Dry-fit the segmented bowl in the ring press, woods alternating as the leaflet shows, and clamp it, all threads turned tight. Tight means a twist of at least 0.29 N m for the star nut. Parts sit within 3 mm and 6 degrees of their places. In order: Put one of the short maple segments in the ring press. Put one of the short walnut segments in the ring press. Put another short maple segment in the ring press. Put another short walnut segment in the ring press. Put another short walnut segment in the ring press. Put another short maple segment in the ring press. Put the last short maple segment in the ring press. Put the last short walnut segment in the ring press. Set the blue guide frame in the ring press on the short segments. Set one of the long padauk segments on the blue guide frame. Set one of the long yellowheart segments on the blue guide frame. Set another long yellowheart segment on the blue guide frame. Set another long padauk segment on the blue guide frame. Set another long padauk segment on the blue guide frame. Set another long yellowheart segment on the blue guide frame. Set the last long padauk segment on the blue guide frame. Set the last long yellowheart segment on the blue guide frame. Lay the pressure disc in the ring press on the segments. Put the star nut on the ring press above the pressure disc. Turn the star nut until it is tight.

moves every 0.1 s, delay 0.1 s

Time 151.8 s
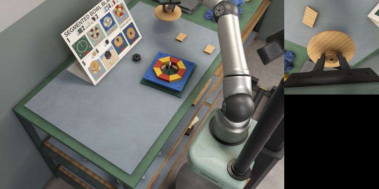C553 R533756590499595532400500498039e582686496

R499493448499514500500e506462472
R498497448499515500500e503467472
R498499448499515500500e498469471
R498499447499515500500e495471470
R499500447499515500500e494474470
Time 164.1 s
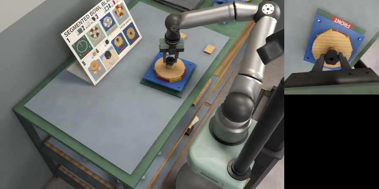C553 R531762500500600500600500495043e618683489

R501501497499555500500
R501501497499556500500e490476484
R500501498499556500500
R500501498499556500500
R500501498499555500500e485478482
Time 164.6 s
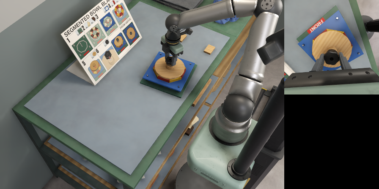C553 R531762500500600500546500411043e613669480

R500501498499555500500
R499501499499555500500e483481482
R499501499499555501500
R500501499499555501500e482483483
R500501500499555501500
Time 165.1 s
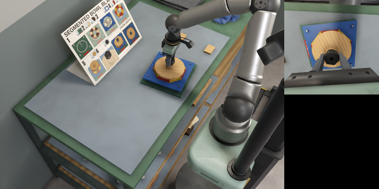C553 R531762500500600500447500415043e603657469

R500501500499555501500
R500501500499555501500e484490485
R500501500499555501500
R501501500499555501500
R501501500499555501500e487494489
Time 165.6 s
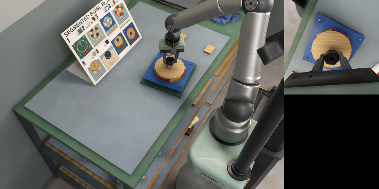C553 R531762500500600500400500503043e592650460

R501501500499555501500
R502501500499555501500
R502501500499555501500e490496491
R502501500499555500500
R503501500499555500500
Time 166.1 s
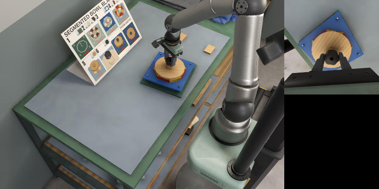C553 R530762500500600500453500588043e585647454

R503501499499553500500e492497493
R503501499499545500500
R503501499499535500500
R503501498499520500500
hold
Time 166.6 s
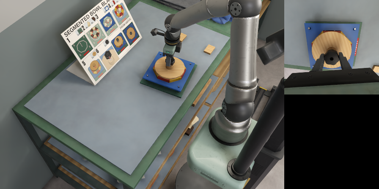C553 R530762500500600500539500592043e580645450

hold
R500500500500500500500
hold
hold
hold
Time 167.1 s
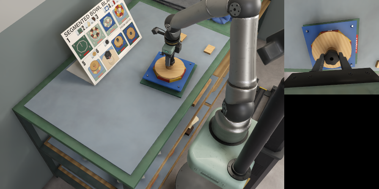C553 R530762500500600500545500589043e579645450

R500500500500499500512
hold
R500500500500500500500
hold
R500500500500499500500
R501500499499488500500
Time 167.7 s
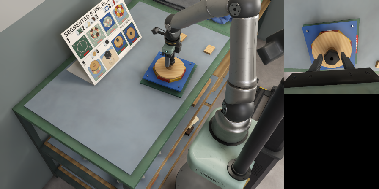C553 R530762500500600500544500590055e579645450

R502501498499473500500
R502501499500459501500
R501500500500449501500e511502506
R500500500500445500500
R500500500501444500500e512503509
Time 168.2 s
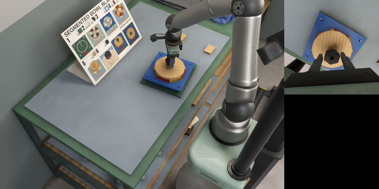C553 R531762500499600499467501595055e583646453

R500500500501444500500
R501500500500444500500
R499501500500444500500e515506512
R500500500500444501500
R501500500500444500500e518508514
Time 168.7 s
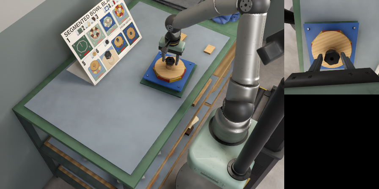C553 R531762500499600500404499527055e589648457

R500500500501444500500
R500501500500444500500e519511516
R500500500500444500500
R500500500500444500500e521515519
R499500500500444500500
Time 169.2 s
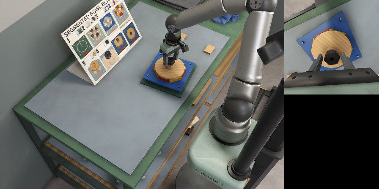C553 R531762500500600499438499421055e601655468

R500501500500444501500e521519520
R500500500501444501500
R501500500501444500500e519523519
R500501500501444500500
R499501500500444500500
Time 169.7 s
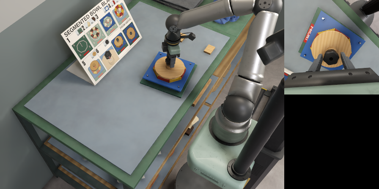C553 R531762500499600500530500404055e610664476

R500500500500444500500e514526519
R500500500501444500500
R500500500501444500500e512526517
R499500499500451500500
R500501500500462500500
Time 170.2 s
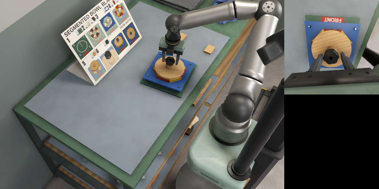C553 R531762500499600500598501479055e617678486

R500500500500477500500
R500500500
R500500500500499500500
hold
R500500500500500500484
hold
